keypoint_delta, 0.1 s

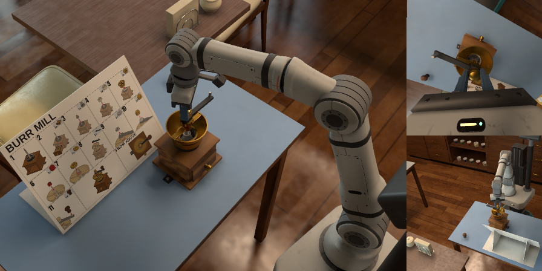R -34 1012 841, 0 100 0, -20 0 -98, 27. Camera 1245, 1 80 60, 100 -1 0

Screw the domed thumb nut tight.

R501500499503500514493500486
